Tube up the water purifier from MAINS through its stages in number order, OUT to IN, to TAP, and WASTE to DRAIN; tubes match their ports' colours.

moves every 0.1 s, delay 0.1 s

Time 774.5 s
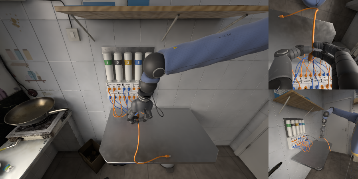C531 R499617353484598511402486486000t500486659i515508661m485508660e617498333 E507531

R438490519501498503500
R448489533501498503500
R461489548502498502500
R474490559502498503500e482506509
R484491563502498503500e488507507
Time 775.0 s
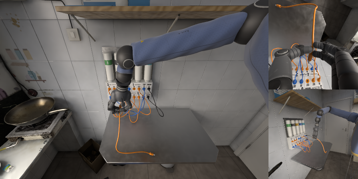C531 R472612371480597512403483482000t500486659i515508661m485508660e593498343 E507531

R490493566502498503500e490509507
R493496567e488512509
R495501567501499502500e484514511
R496505566e481516512
R495511562501500501500e476518513
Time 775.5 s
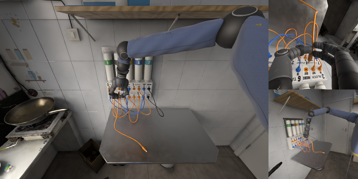C531 R467611406476596511404479480000t500486659i515508661m485508660e585502347 E507531

R494516555500500500500e473521514
R494517541e475520512
R494515528e481516509
R496512517e488512506
R497507510
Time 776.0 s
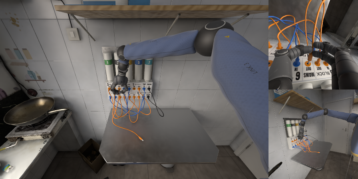C531 R464619429476597510405479479000t500486659i515508661m485508660e571511353 E507531

R499503505
hold
hold
hold
hold
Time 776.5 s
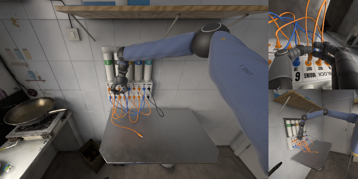C531 R464620430476596511405479479000t500486659i515508661m485508660e570512354 E507531

hold
R498500501
R497502503
R497505506
R497507508
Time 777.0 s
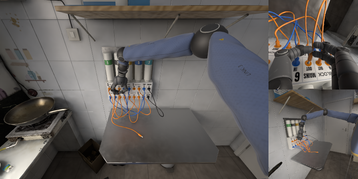C531 R463621432476596511405479479000t500486659i515508661m485508660e569512354 E507531

R497505508
R497503505
hold
hold
hold
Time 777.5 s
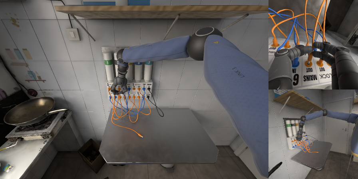C531 R463624434476596511404479480000t500486659i515508661m485508660e566515356 E507531

R499499501
hold
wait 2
R499497500
R499497501
R499499503
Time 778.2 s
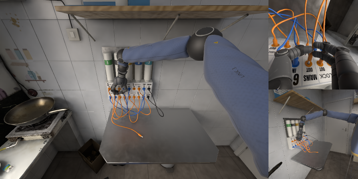C531 R463624435476596511404479480000t500486659i515508661m485508660e566515356 E507531

R498500505
R498501505
R497501505500499500500
R497501506
R498501506
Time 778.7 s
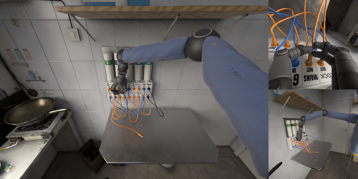C531 R462625437476596511404478481000t500486659i515508661m485508660e565516357 E507531

R498499506
R499498507
R499495507
R499493507
hold
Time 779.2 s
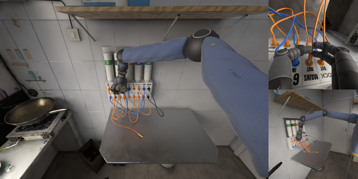C531 R462624437476596512404478482000t500486659i515508661m485508660e565516357 E507531

hold
hold
hold
hold
R499491506
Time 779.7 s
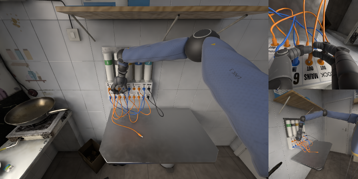C531 R462624437476596511404478482000t500486659i515508661m485508660e565517357 E507531

R498488506
R498490508
R499495508m500496498
R500500506i500496498
R501501507
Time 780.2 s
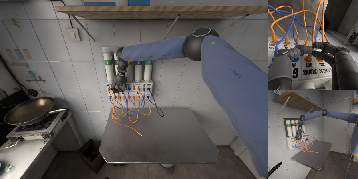C531 R462622438476596511404478480000t500487658i515508661m485508660e564515356 E507531

R500499509
R500497509
R500498510
R500499511
hold
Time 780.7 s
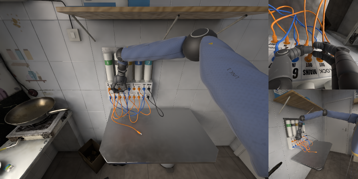C531 R462622440476597511404479480000t500488658i515508661m485508660e562516357 E507531

hold
R501498511
hold
hold
hold
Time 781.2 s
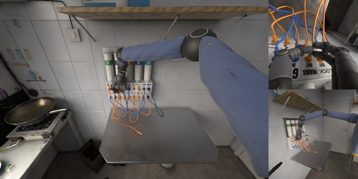C531 R462622440476597511404479480000t500488658i515508661m485508660e562516358 E507531

R500498510
R500498508
Rt500501499i500499498m500499499
Rt500497500i500504499m500504500
Rt500495501i500507500m500507500
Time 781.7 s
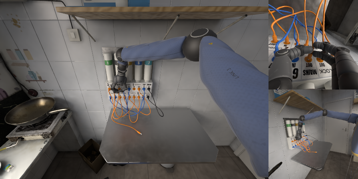C531 R462622439476597511404479480000t500488658i515509660m485509660e562516357 E507531

Rt500494501i500506500m500508500
R501498508t500494502i500505500m500505500
Rt500493502m500502500
Rt500493503i500502500
R502498507501499499500t500492503
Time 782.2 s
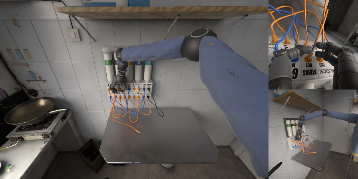C531 R462622439477597511404479480008t500486656i515517660m485516660e562516357 E507531

R502499505505499493500t500492504i500499500e484488496
R503500502509498487500t500491504
R503501498511495482500t500491505
R504502494512492479500t500491504i500499500
R505501495510487481500
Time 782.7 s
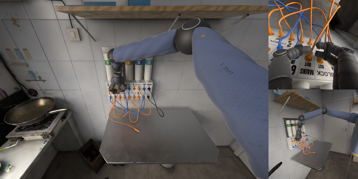C531 R463623438495597523403501475011t500483658i515517660m485516660e552508353 E507531

R505500497506482484500
R505502497503483488500t500502499
R504502498501486491500t500505498e484494495
R503501499500492495500t500506498i500498499m500500501
hold
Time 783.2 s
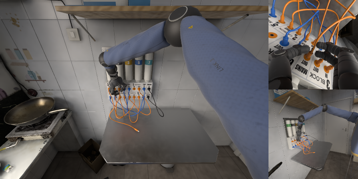C531 R464623438509594532416524452014t500480660i515517661m485516659e539501349 E507531

Rt500502499
hold
Ri500497499
R501501498m500501501
hold
hold
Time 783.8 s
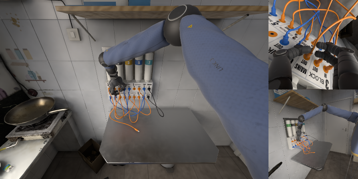C531 R464623438509594532416524452011t500483659i515517660m485515660e538500349 E507531

Ri500497499
R501501498t500505500i500494499m500496500
R500501498
R500501501i500494500m500496501
R500501505t500499500i500499500m500496501e499513506
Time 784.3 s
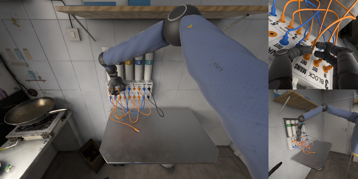C531 R464623438509594532416524452006t500485659i515515661m485513660e538500349 E507531

R501501507i500500499m500495500e500517508
R501502509m500494500e500516507
R501501510t500503498i500494497m500496497
R501501511
R501501512t500503499
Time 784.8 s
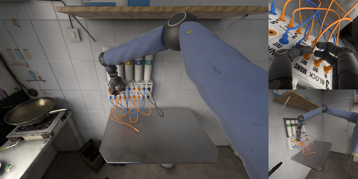C531 R464623440509594532417524450006t500486658i515516661m485513662e539505352 E507531

R501500513i500494498m500494497
R502500512t500502500i500494498
R502501511m500492497
R501500510t500502500i500493498
hold
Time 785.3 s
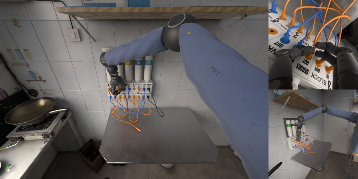C531 R465624442509594532417525450003t500489656i515515660m485516661e539505353 E507531

Rt500502499m500490496
Rt500502499i500493497
Rt500503499
Ri500493497m500489495
Rt500503499i500492497
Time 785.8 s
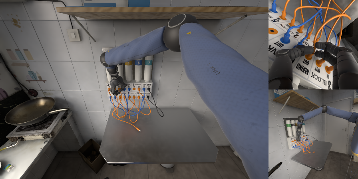C531 R465624443509594532417525449002t500490655i515513659m485516661e539506353 E507531

Rt500504499m500488495
Rt500504498
R499500509i500492497m500488495
R497500508t500505498
Ri500491496m500487494
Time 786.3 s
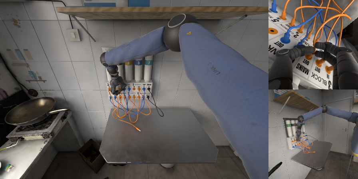C531 R465624443509594532417525449001t500490655i515513659m485515661e539506353 E507531

R499499509t500506497
R500499510i500490496m500487494
R501500511
R501501511t500507496i500490495m500486494
R500502511i500490495
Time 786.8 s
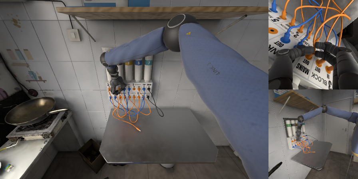C531 R465624443509594532417525449000t500491655i515512659m485515660e539506353 E507531

R499502511i500489495m500485493
R499500511t500508496
Ri500489495
R499500511m500484493
Rt500509495i500488494
Rm500484492
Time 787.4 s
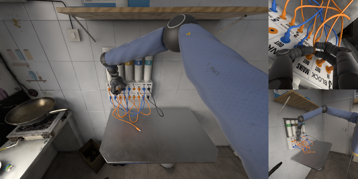C531 R465624443508594532417525449000t500491655i515512659m485515660e539506353 E507531

Ri500487494m500483492
Rt500510494
hold
R499500507i500486493m500482491
R499499500t500511493
R499499497t500509494i500488494m500484492
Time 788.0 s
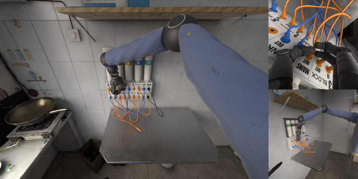C531 R465624443508594533417525449000t500492655i515512659m485514660e539506353 E507531

Rt500500499i500497498m500494497
Rt500490503i500506500m500505500
Rt500487504i500509501m500509501
R501499501t500488504i500508501m500508501
Rt500494501i500506500m500506501
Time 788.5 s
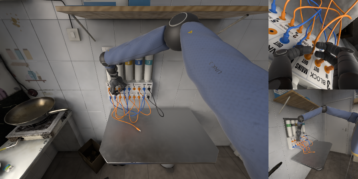C531 R465623441509594532417525450011t500483658i515517660m485517659e540505351 E507531

Rt500499500m500504501
R499500500i500502500
R499493494m500503501
R499481484i500499500
R502471470m500502501
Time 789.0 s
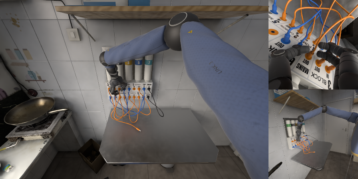C531 R465622439509594532417525451022t500478659i515523660m485522660e542502350 E507531

R506468453500500500500i500498500m500499500e521469486
R514474445499492500500i500498500m500498500
R524483445497480500500m500498500
R528492453494470500500m500498500
R527499462492465500500e559490490
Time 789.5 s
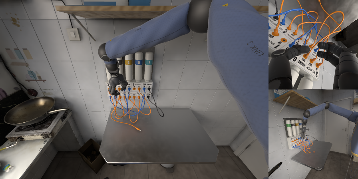C531 R471609418505594533424525440021t500478659i515521660m485522660e558488344 E507531

R523501469492463500500e551494490
R522501471493462499500e545496490
R521501470493461498500e538496490
R521500471493462498500e530495489
R521501472494462497500
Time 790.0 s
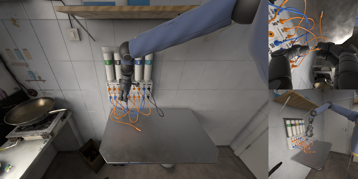C531 R483610400489597519479517404020t500478659i515521660m485520660e583483337 E507531

R521502471495462496500
R520502471495462495500
R520504472496462495500e501486490
R519507472497462494500e496485490
R519509473498463494500e491487492
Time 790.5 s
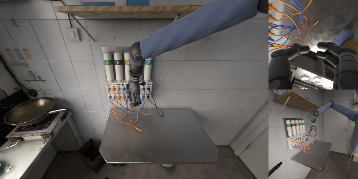C531 R494612385489599503548508413020t500478659i515521660m485520660e590477330 E507531

R517515475498463494500e487489495
R516519477499463494500e483491497
R512525480501463494500
R510528483502462494500e487508510
R507530487502462494500e489514515
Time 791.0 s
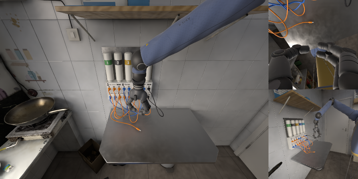C531 R504621373500600498593499464020t500478659i515521660m485520660e583470327 E507531

R506532491503463495500e485513514
R503534493504463495500e491520518
R500534495505462496500e493523519
R500539497505463497500e492525520
R499545501505464498500e500537525
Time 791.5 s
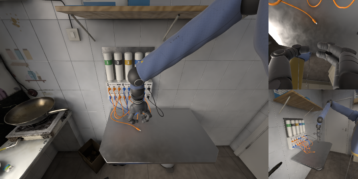C531 R507641369508599508592490539020t500478659i515521660m485520660e576481337 E507531

R499550508504472498500e504547529
R500553519503485499500e499548528
R499544525502495500500e499543523
R498530525e510541518
R498515517e514532512
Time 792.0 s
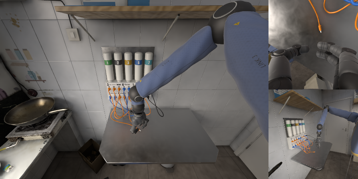C531 R507665375506599515573485566020t500478659i515521660m485520660e576500348 E507531

R499505508
hold
hold
hold
R494507511500494504500e522525505
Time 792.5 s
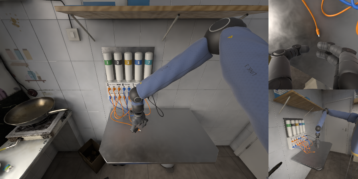C531 R507669380506599516574485566020t500478659i515521660m485520660e579508351 E507531

R489516522500487508500e542548508
R488522529500481511500e548558507
R487523531500478512500e541548503
R487525530500479512500e528539502
R487525526500482511500
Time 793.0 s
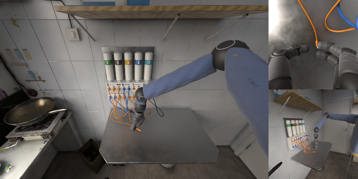C531 R502678391489598514556495582020t500478659i515521660m485520660e595527354 E507531

R490524517500489507500
R496522507500496503500
R498517501
R499512499
hold
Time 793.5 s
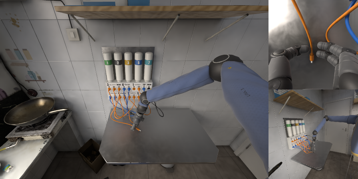C531 R498691399477597510542500591020t500478659i515521660m485520660e598540356 E507531

R500501499
hold
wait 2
R499497499
R500495499
hold
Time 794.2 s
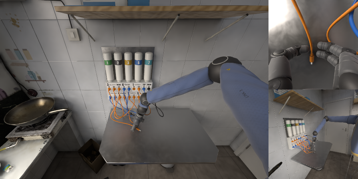C531 R498692399477597510542500591020t500478659i515521660m485520660e598541356 E507531

hold
hold
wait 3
Rt500504500i500496500m500496500
Rt500505500i500495500m500495500
Ri500495500m500495500
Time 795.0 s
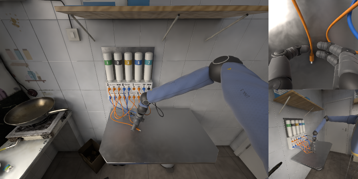C531 R499691399477597510542500591016t500480659i515519660m485519660e598540356 E507531

Rt500504500i500495500m500495500
Rt500503500i500495500m500495500
Rt500504499i500495500m500495500
Rt500504499i500495500m500495500
Rt500504500i500495500m500495500
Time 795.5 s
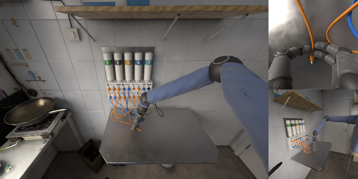C531 R499691399477597510542500591003t500485659i515512660m485511660e598540356 E507531

Rt500505500i500495500m500500499
Rt500500499i500494499
Ri500497499m500500499
Rt500503498i500497498m500496499
Rt500506497i500497497m500494498
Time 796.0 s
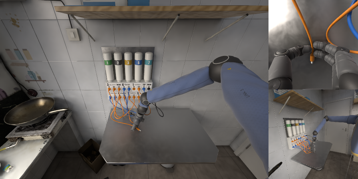C531 R499691399477597510542500591003t500485660i515509661m485511660e598540356 E507531

hold
R499498499i500497498m500497499
R499494499t500504498
R499488499
R499482499
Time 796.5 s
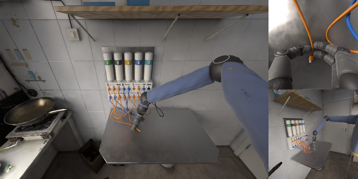C531 R498690399477597511542500591001t500486659i515509661m485510661e598540355 E507531

R499478499
R499475500
R499477499m500497498
R499485499
hold
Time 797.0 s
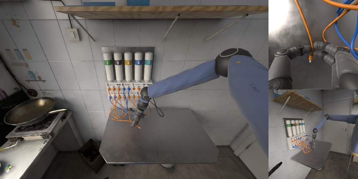C531 R499679399477597511542500591001t500486659i515509661m485510660e600532353 E507531

hold
Rt500505497
hold
hold
hold
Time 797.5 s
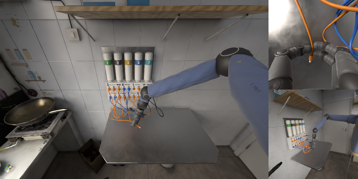C531 R499679399477597510542500591001t500486659i515509661m485510660e600532353 E507531

R499496483500502499500m500496498
R500493465500506499500
R499489449500515498500e505491496
R497486443500524497500i500496498e496493499
R490482449500530496500e487497504
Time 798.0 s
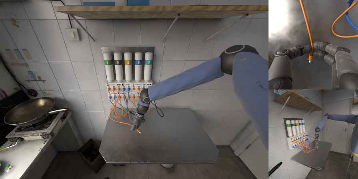C531 R499676383480597514555499583001t500486659i515509661m485510660e602529352 E507531

R486480460499533496500e474495507
R481478470498533496500e461486508
R477475474497534496500
R475471477497536496500
R473469479497537496500i500497498m500497499
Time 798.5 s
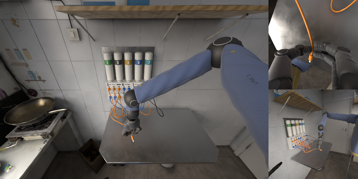C531 R491664365496598518593497537001t500486659i515509661m485510660e587523355 E507531

R472468481496538496500
R472466483495538497500
R474464486495538498500e470486498
R477462489496538498500
R480459494496537499500e486483495
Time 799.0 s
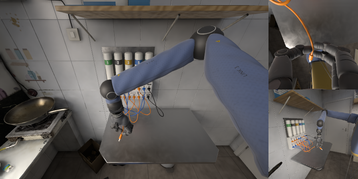C531 R478646356510599508595493469001t500486659i515509660m485510660e567514355 E507531

R483458498495537500500e490465487
R487458502495537501500e492453480
R489456505496537501500t500504498e502461481
R493455509497537502500e516481489
R498457515497538503500e528495495
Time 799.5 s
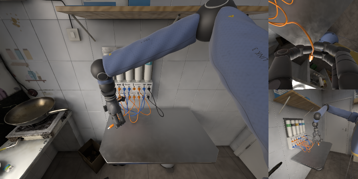C531 R471624356510599493553489416001t500486659i515509660m485510660e562496348 E507531

R506464521498538504500e536503498
R515474528499537505500e544510499
R523483532499538505500e549516500
R527490534499538505500
R526496534500537505500
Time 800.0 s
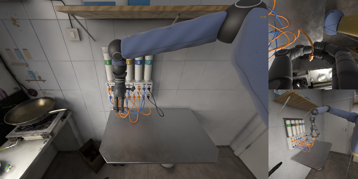C531 R477609370494599488487487402001t500486659i515509660m485510660e582497346 E507531

R525498535501538505500
R524498536501537506500
R523499536501537506500e539522495
R521500537502538505500e533520495
R519500539503538505500e527519496
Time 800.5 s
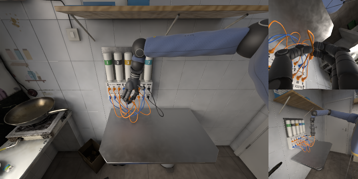C531 R491609390478598498428482432001t500486659i515509661m485510660e605510344 E507531

R517502543503537504500e520519498
R515505551503535504500e510518502
R510509555502528503500e496517508
R503515554501518501500e484516513
R496518546501509500500e478516515
